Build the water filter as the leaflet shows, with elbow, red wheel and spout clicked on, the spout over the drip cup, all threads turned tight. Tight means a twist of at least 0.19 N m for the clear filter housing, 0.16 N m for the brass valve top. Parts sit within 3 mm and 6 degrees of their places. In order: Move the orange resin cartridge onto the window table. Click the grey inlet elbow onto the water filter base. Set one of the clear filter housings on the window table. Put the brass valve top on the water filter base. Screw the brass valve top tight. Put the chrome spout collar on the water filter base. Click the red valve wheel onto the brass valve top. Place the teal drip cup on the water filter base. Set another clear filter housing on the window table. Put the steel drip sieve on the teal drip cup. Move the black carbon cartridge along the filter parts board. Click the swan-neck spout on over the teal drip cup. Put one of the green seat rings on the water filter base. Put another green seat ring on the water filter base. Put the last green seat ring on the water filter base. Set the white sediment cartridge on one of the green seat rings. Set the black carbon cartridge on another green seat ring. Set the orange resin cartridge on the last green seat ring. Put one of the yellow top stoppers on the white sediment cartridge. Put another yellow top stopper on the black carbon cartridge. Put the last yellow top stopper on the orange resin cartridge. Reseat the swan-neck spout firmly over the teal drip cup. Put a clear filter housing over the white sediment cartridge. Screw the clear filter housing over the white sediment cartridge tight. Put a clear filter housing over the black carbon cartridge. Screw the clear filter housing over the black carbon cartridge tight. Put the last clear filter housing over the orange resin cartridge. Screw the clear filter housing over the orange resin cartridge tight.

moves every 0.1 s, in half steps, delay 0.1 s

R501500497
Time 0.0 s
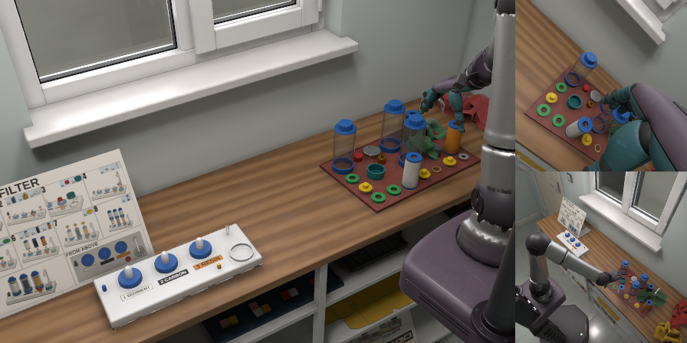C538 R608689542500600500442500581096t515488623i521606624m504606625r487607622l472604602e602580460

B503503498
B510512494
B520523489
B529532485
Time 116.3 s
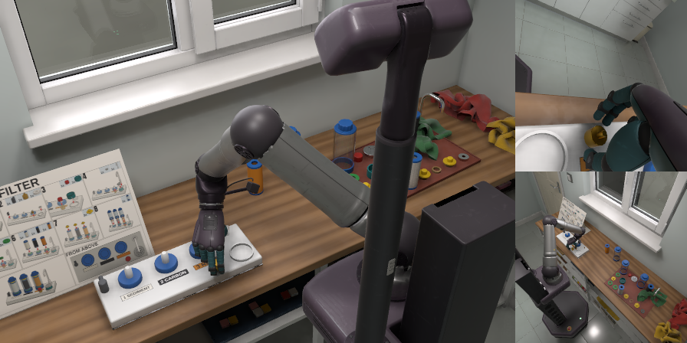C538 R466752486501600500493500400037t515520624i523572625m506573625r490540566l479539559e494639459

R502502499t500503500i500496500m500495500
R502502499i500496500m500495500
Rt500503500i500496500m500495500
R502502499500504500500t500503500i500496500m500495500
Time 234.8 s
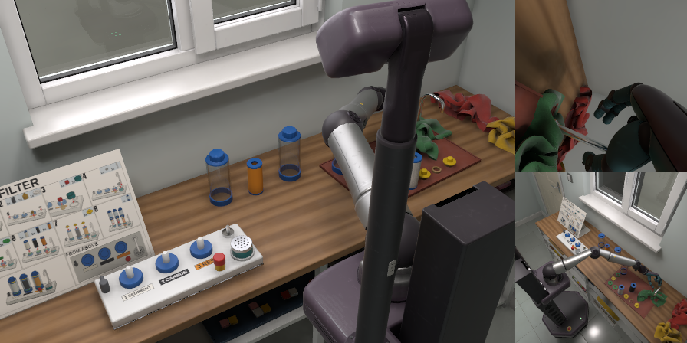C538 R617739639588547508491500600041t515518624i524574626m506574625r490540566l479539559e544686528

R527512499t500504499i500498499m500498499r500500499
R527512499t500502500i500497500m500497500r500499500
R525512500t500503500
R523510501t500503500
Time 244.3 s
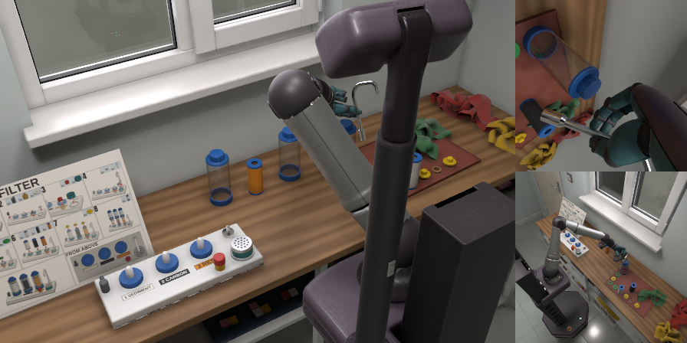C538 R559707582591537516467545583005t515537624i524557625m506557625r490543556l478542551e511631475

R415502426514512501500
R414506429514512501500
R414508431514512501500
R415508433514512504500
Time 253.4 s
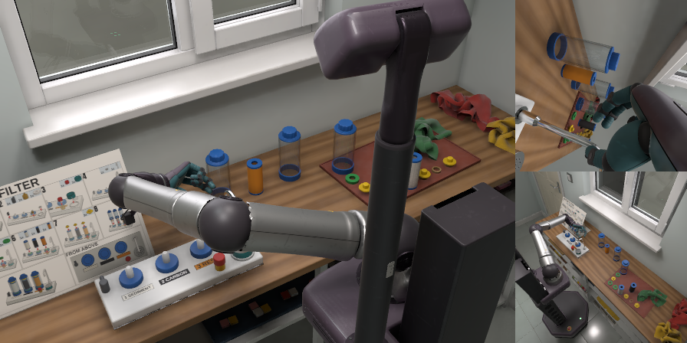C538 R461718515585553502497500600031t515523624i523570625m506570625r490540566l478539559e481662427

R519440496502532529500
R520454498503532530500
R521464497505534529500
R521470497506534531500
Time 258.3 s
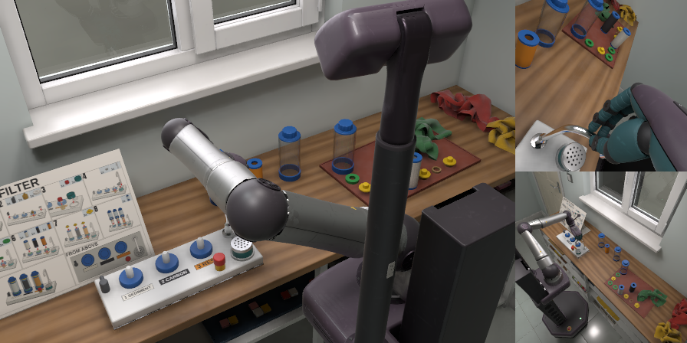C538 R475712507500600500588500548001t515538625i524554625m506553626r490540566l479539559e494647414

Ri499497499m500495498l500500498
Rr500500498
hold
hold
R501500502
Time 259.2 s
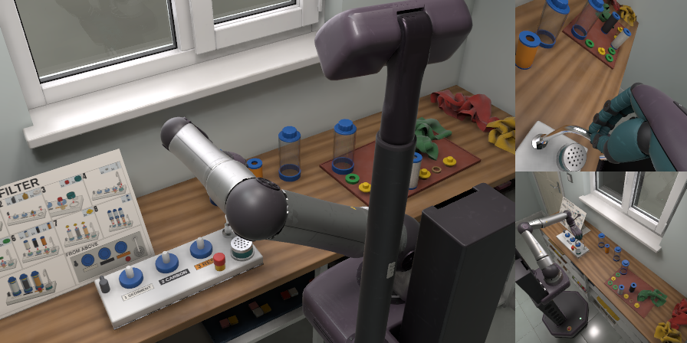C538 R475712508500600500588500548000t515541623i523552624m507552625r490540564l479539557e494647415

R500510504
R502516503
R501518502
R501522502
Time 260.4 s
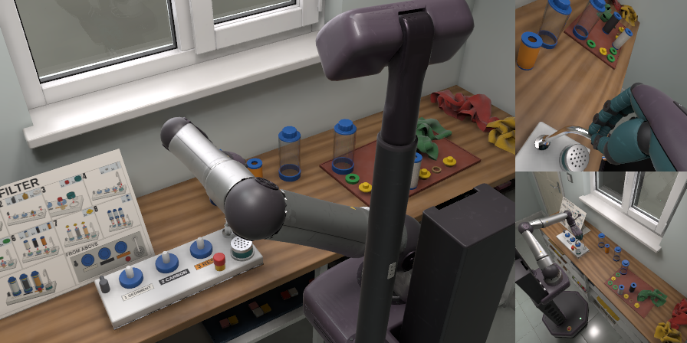C538 R474713509499600500588500548000t513541623i523551624m506553625r490541562l478539557e493647416

R502514499t502503499i500501500m500498498r499500500
R502508499t502496500i500506501m500504499r500500502l501500502
Rt502491501i501509501m500508500r500499503l500500502
R503510501t501490502i501510502m500508501r500499503
Rt501489503i500506501r500500502l500500502
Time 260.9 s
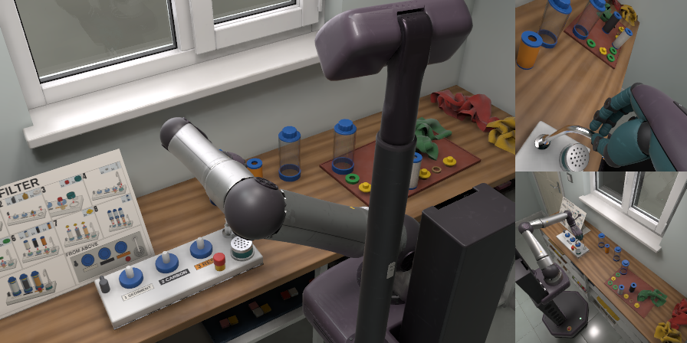C538 R474713508500600500588500548004t514539622i524558625m506559625r490540565l479539558e493647416

Rt501492502r500500501
R504500500t501497501
Rt500501500
Ri500499500
Rt500503499
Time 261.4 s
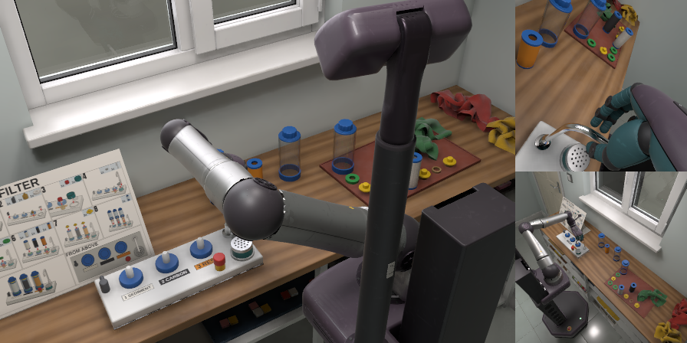C538 R474714509500600500588500548017t515530625i523562626m506562626r490540566l479539560e493648416

Rt500508500i500494500m500494500
Rt500507500i500494500
Rt500501500i500493500m500494500
Ri500495500m500494500
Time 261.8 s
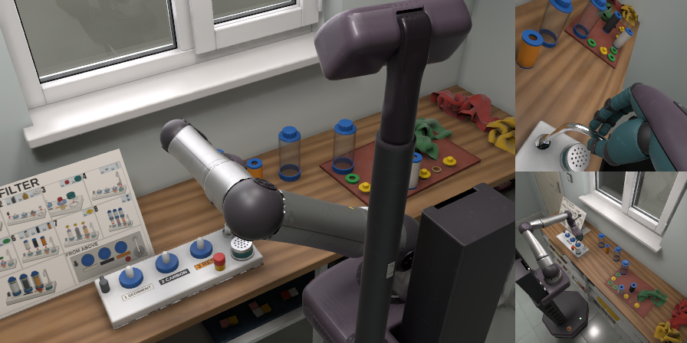C538 R474714509500600500588500548008t515534626i524557626m506557626r490540566l479539560e493648416

Rt500508498i500496499m500498499
Rt501516495i499495497m500496497r500500498l500500498
Rt502523493i498493496m499495496r500500497l501500497
Rt502523492i498491496m499493496
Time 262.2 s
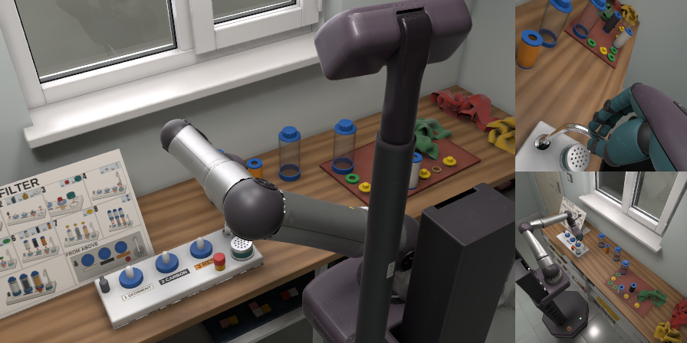C538 R474714509500600500588500548007t515534625i524556626m506556625r490540565l478539559e493648416

R504496500t502521493m499492496r500500497l501501497
R504494500i498490496r500500497
Rl500500498
Rr500500497l500500498
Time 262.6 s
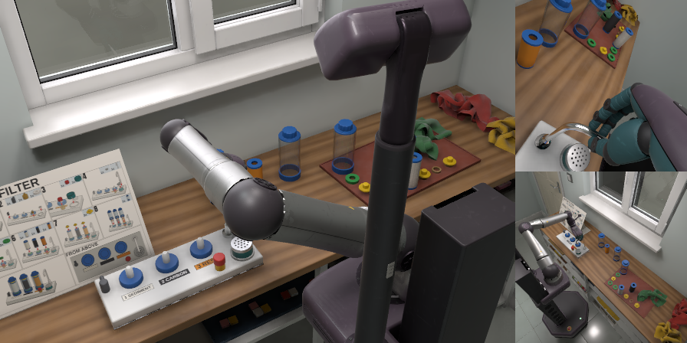C538 R474714508500600500588500548006t515535625i524556626m506556625r490540561l479540555e493648416

hold
Rr500501497l500501498
hold
Rl500501498
Rt501516495i498492497m500494497
R504494500t500505499i499497499m500498499l500499500
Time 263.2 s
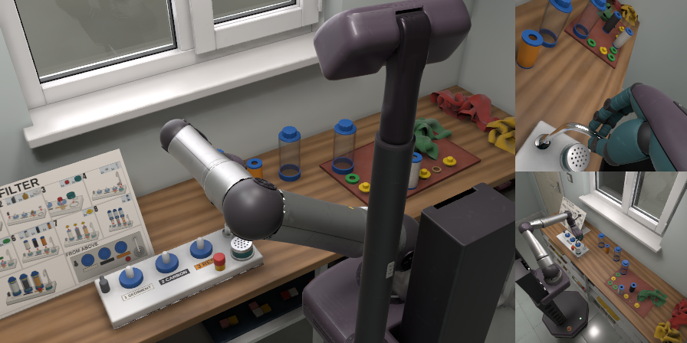C538 R474714508500600500588500548006t515535625i524556626m506556625r490541558l478541552e493648416

Rt500499500i500501500m500501500r500500501l500499501
Rt500497500i500504500m500504500
Rt500496499i500506500m500506500
R502498499t500491499i500511500m500511500r500500503l501499503
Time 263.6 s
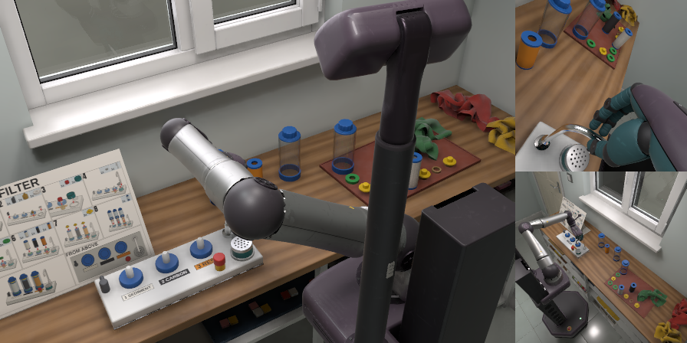C538 R474713509500600500588500548011t515532625i524558626m506558625r490541558l478540553e493647416

Rr500500504l501499504
Rt500496500l500499503
Rl500500502
R502494499t500501500r500500502l500500502
R503486498
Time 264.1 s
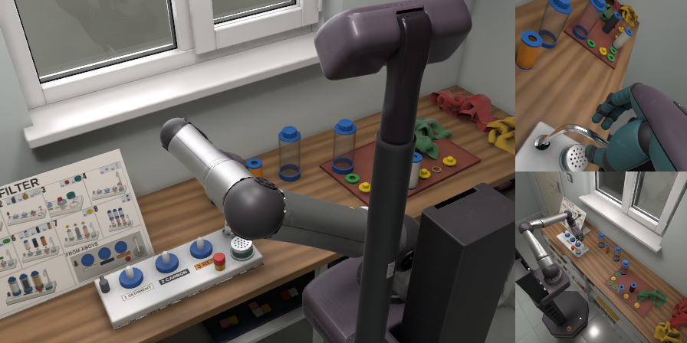C538 R474713509500600500588500548028t515525625i524568626m506568625r491541562l478539556e493647416

R503480498r500500502l500500502e502500495
R503476498r499500502
R503480501
hold
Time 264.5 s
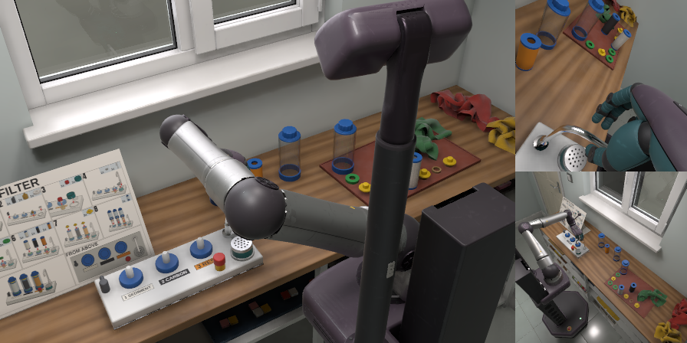C538 R474711508500600500588500548028t515525625i524568626m506568625r490541565l478539559e493647415

Rr500500501l501500501
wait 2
Rt500499500i500502500
Rt500491501i499511502m500491494
Rt500478502i497524502m499481478
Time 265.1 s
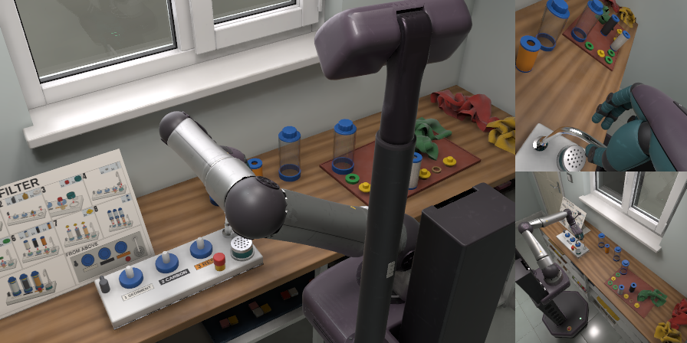C538 R474709509500600500588500548028t515525625i524569626m506568625r490541566l479539560e493647415

Rt500468499i493531499m500476460
Rt500471497i493526496m501486459
Ri494514496m501497475
Rm500499490
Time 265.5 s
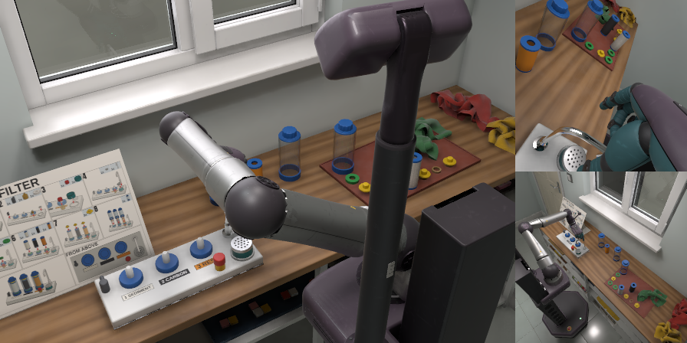C538 R474709509500600500588500548066t515492624i517603625m506543582r490541566l479539560e493647415

Rm500500495
hold
R510492501500498500500t500511501i500489501
R522480506500496500500
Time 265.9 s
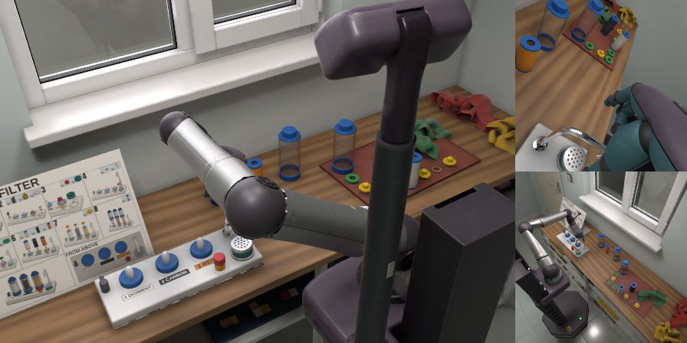C538 R474709509500600500588500548071t515488623i515605624m506544574r490541566l479539560e493647415

R544470517499492498500t500515501i500486501
R567468529497488499500t500512500i500487500
R590478539496484497500t500513500i500487500
R606498546495482496500t500503500i500498500
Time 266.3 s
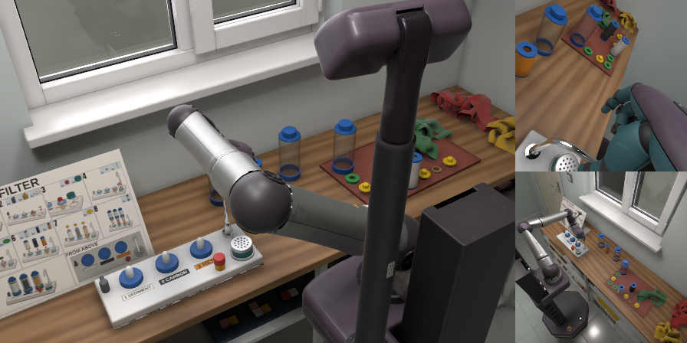C538 R480705511501600499586500551048t515504625i515589625m506544574r490541566l479539560e496643416

R615516550495480496500t500509500i500493500m500500499r500500499l500500499
R618530551495480496500t500501500i500498500m500499500r500499500
R618538551495480496500t500508500i500490500m500500499r500500499
R617542549495480496500t500501500i500501500m500500501r500500501l500500501
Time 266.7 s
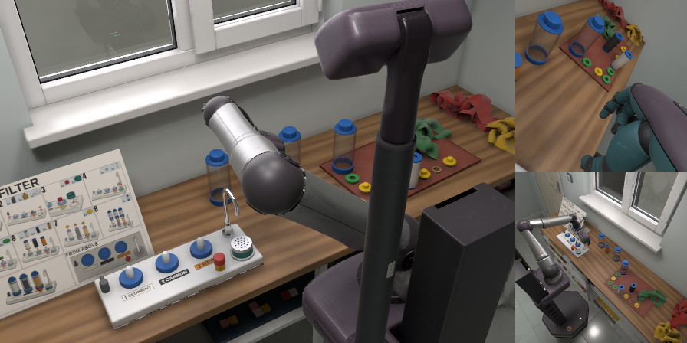C538 R499707520503600496580500561034t515513625i515580625m506544573r490540566l479539559e501636419

R617544549495478496500t500505500i500495500m500500499r500500499l501500500
R615544550497478495500t500498500i500503500m500500501r500500501l500500501
R615544550497480495500i500502500
R615542550497480495500
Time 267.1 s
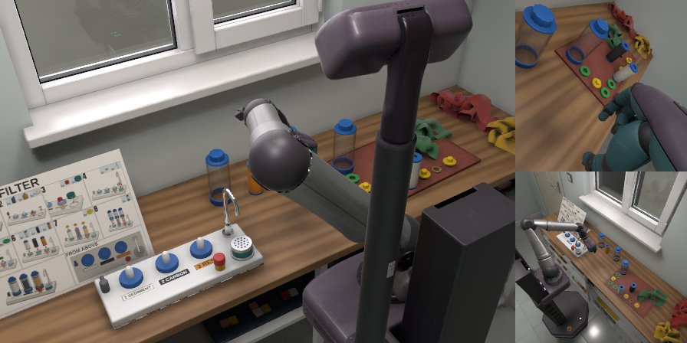C538 R518714528506600493571501570029t515516625i515577625m506543573r490540566l479539559e504631428

R617542549497480495500t500499500
R617544549497480495500
R616546547497480495500
R614546548497480495500
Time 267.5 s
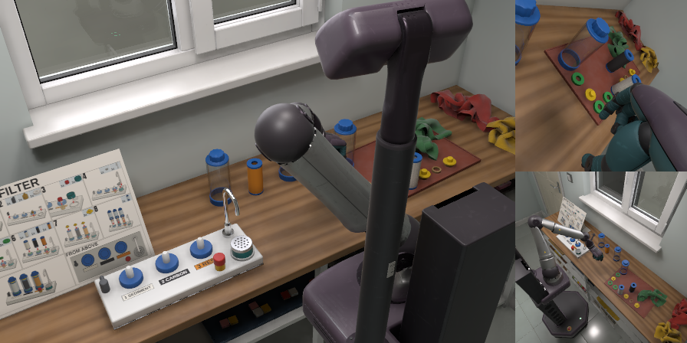C538 R538722537510599491562501578033t515513625i515580625m506544574r490540566l478539560e506627442

R614546548497480495500
R615548550499480494500
R611552548499480494500
R605554544500482496500
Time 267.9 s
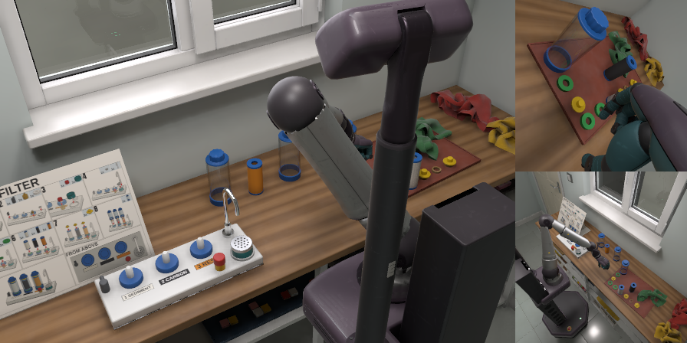C538 R557730546514599490553501585033t515513625i515580625m506544574r490540566l478539560e512625460

R589554537500484496500
R571554529499488498500
R551550522499490498500
R536540514
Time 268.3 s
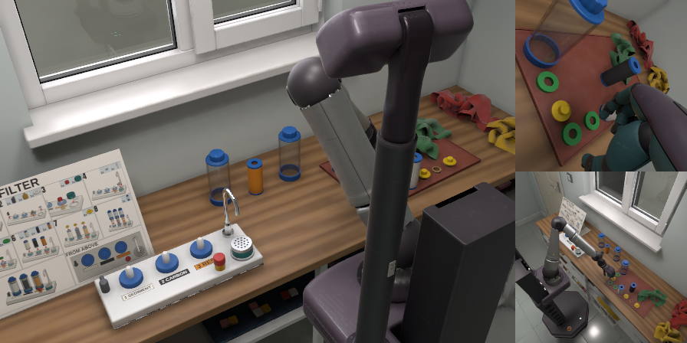C538 R573739553518598491544500590033t515513625i515580625m506544574r490540566l478539560e522625478

R523528508502496499500
hold
hold
hold
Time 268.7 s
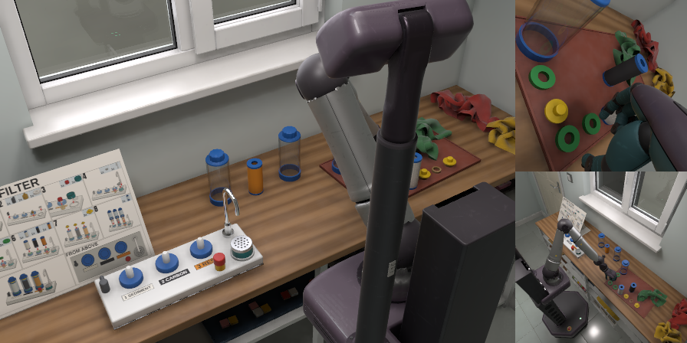C538 R577745555519598491541500591033t515513625i515580625m506544574r490540566l478539560e526628485

hold
hold
hold
R499500498
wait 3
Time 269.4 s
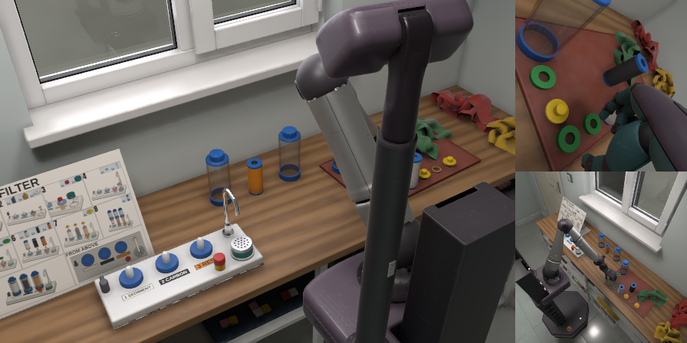C538 R577745555519598492541500591033t515513625i515580625m506544574r490540566l478539560e526628485

R501512497
R499526498
R499544498
R499554498
R502556499
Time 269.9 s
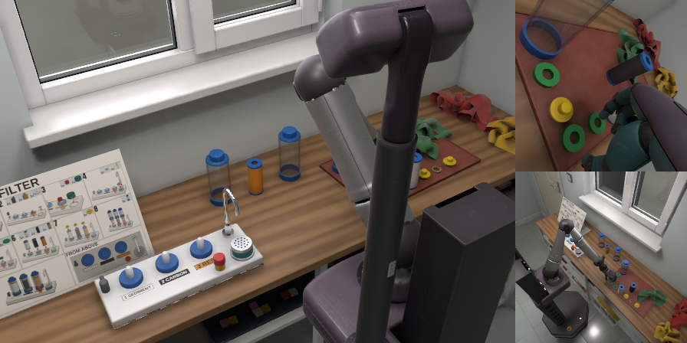C538 R577749555519598492541500591033t515513625i515580625m506544574r490540566l478539560e524630488

R502552499
R502540499500500500500
R501530497
R501518497
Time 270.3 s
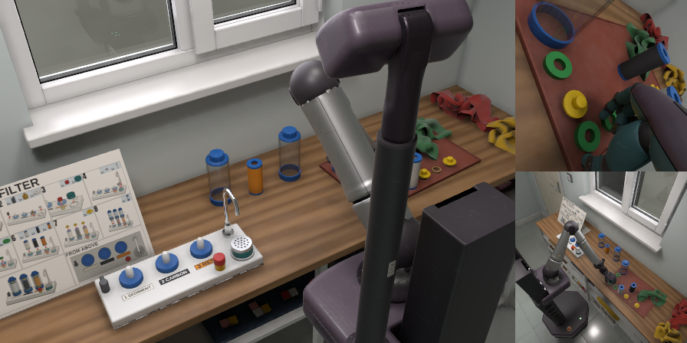C538 R577759555519598491541500591033t515513625i515580625m506544574r490540566l478539560e522637496

hold
hold
hold
Rt500505500i500495500
hold
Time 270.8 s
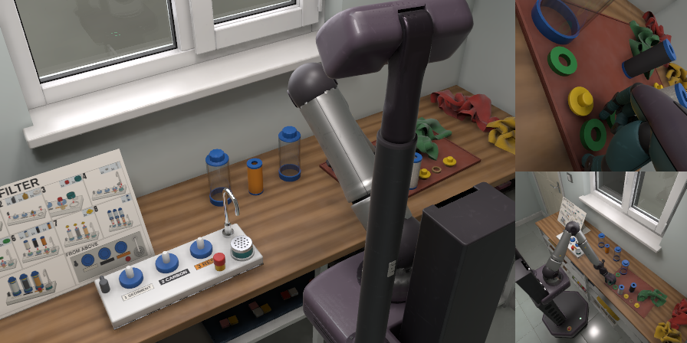C538 R577761555519598491541500591033t515514625i515579625m506544574r490540566l478539560e522638496

Rt500505500i500495500
Rt500505500i500495500
Ri500495500
Rt500504500i500495500
Rt500505500i500494500
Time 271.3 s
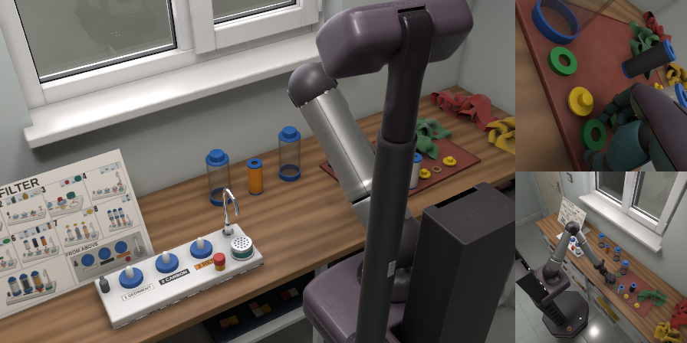C538 R577760555519598491541500591024t515519625i515574626m506544574r490540566l478539560e522638496

Rt500502500i500497500
Rt501504499i501495499r500500499l501500499
Rt501509498i501491498m500500497r500500497l501500497
Rt501512497i501488497
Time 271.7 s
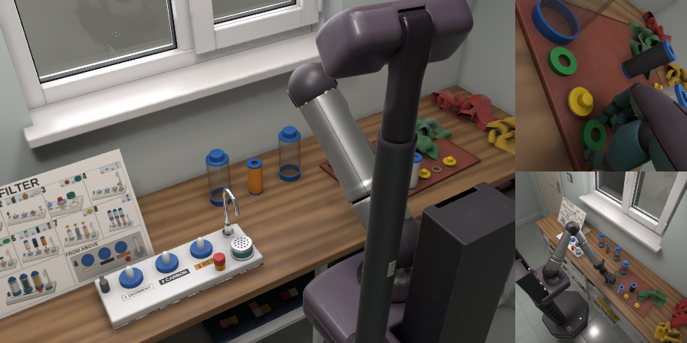C538 R577760555519598492541500591023t515520625i515572626m506544574r490540566l479539560e522638496

Rm500500497r500500497l501500497
Rt501512498i502488498m500500497r500500497l501500497
Rt501508499i501492499m500500497
Rt501505499i501495499m500500497r500500497l500500498
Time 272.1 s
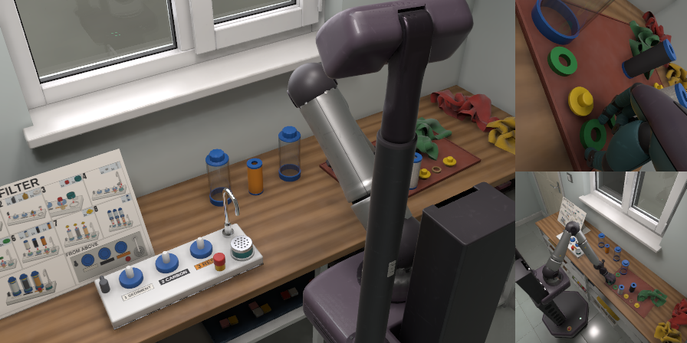C538 R577761555519598491541500591021t515521624i515571625m506544570r490540562l479539556e522638496

Rt501507499i501494499m500500497l500501498
Rt500506499i500495499r500501498
R499490498l500501499
R495472498500498500500r500502499
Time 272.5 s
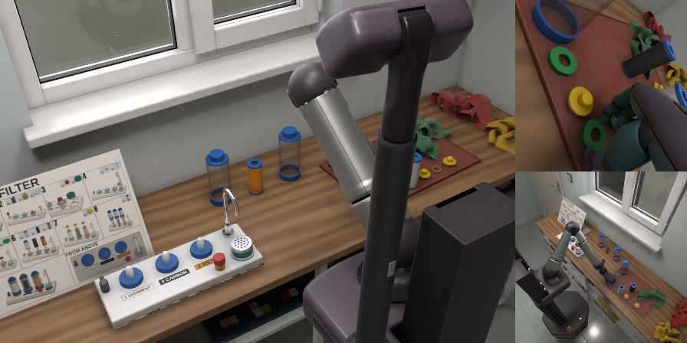C538 R577761555519598491541500591022t515521624i515571625m506544567r490540559l479540554e522638496

R483448491500496500500
R465430483500492500500
R442422470500486500500
R418426461500482500500
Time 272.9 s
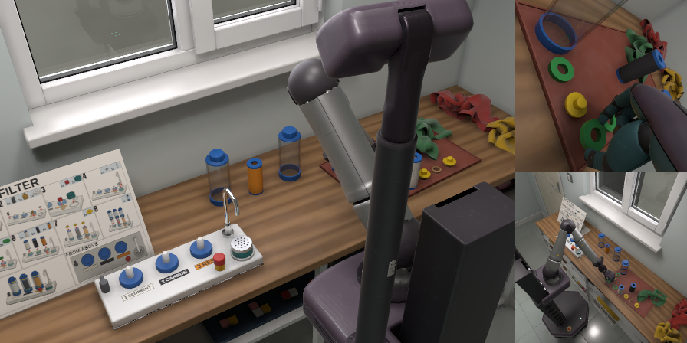C538 R573752553519598492538500592022t515521624i514571625m506544566r490542559l479540553e522633490

R402434452500478500500i501494499r500500501l500500501
R392440450498476501500t501508499i502493499r499500500
R391442449498474501500t501509499i502491499m500501499r500500499l500501499
R391444449498474501500t501510498i501490498m500501498r500501498
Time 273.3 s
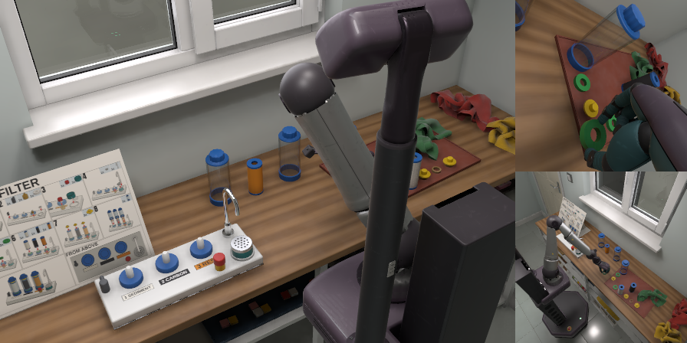C538 R556740545520598495526500597021t515521624i515571625m506544566r490542559l478540554e517624470

R390444447500476500500t501511498i501489498m500501498r500501498l500501498
R388444448500476500500t501512498i501488497m500500498r500501498
R388444448500474500500m500500498l500500499
R390442447498474501500
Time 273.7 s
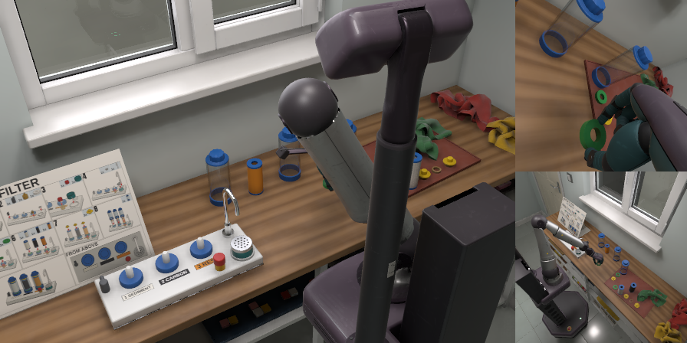C538 R537731537521598498511500599021t515521624i515570625m506545564r490543557l478542552e516621448

R390442447498474501500
R390442447500474500500
R391444449500474500500
R389444450500474500500
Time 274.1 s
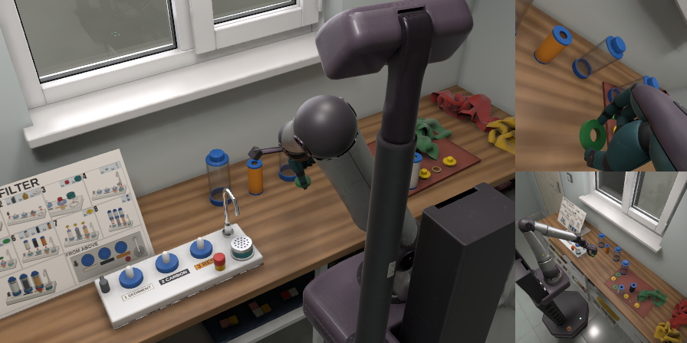C538 R518721528521598501496500600021t515521624i515570625m506545563r490543556l478541551e521619430

R389444450498474501500
R389444450498476501500
R390446447498476501500
R388450448500474500500
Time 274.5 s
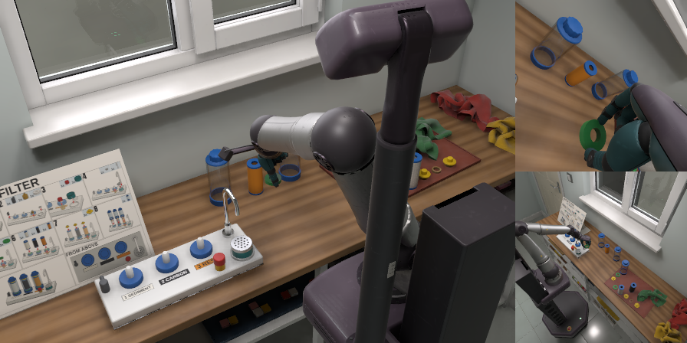C538 R498711519521598504481500598021t515521624i515570625m506545563r490543556l478541551e527618420

R385462445500472500500t501511498i501491498
R382474445498472501500t501507499i500495499
R382490445498472501500t501506499i500496499m500500502r500499501l501500501
R382502445498472501500t501507499i501495499r500499502
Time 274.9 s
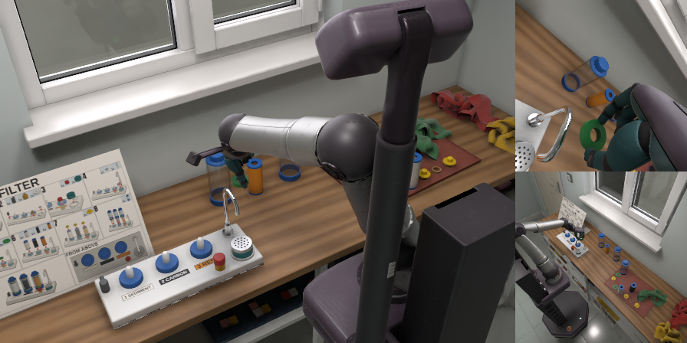C538 R475705508520598508463500593022t515521624i515571625m506545563r490543557l478541551e529619416

R383518446501472502500t501506499m500500503l501499502
R386534447501474502500
R388548448499474503500
R391556449498474501500t501507499i501493499
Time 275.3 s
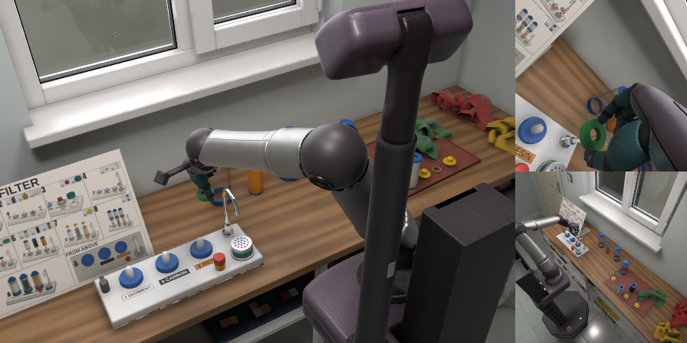C538 R458709500519598511451500587022t515521624i515571625m506545566r490542558l479541553e523622415

R394558449498476501500t501508499i501492499
R394560449500476500500t501509498i501491498m500500499r499500499l500501499
R394562449499476503500t501511498i501490498m500500498r499501498
R395562451499474503500t501512498i501489498m500500497l500501498
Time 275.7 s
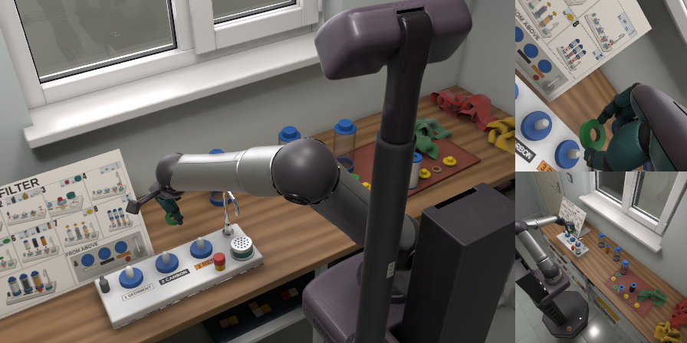C538 R439719491517598513438500579022t515521624i515571625m506545566r490542558l479541553e513628414

R397562452499476503500i501489498
R404560455501476502500
R416560460501480502500r500500499
R432556469499484503500
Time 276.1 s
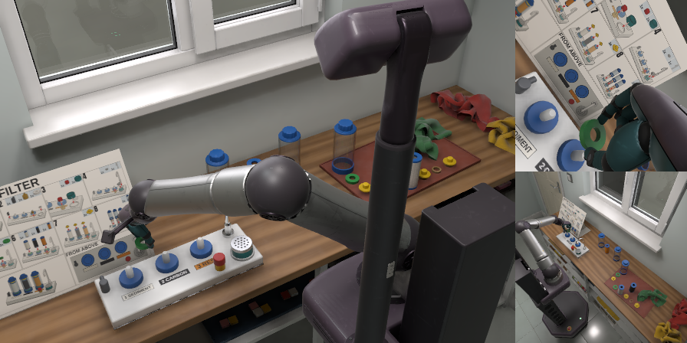C538 R421730483515598515428500569021t515521624i515571625m506545563r490543557l478542551e502637415

R452550476498488501500
R468540484498492501500
R482528489t501510498i501490498
Rt500506499i500494499
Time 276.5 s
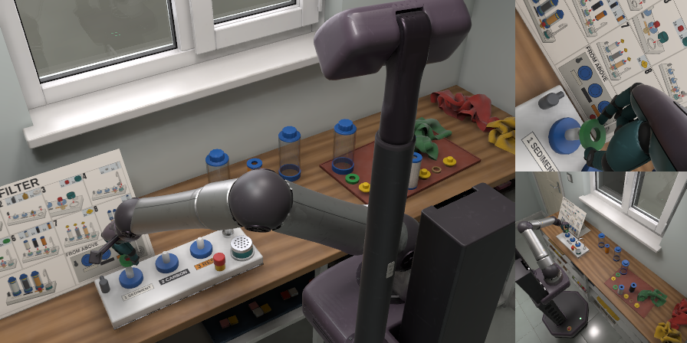C538 R412738479514598516423501564021t515521624i515571625m506545563r490543556l478542551e496643416

Rt500505499i500495499m500500502r500500501l500500501
Rr500500502l500499502
Rm500500503r500499502
R502498499r500499502
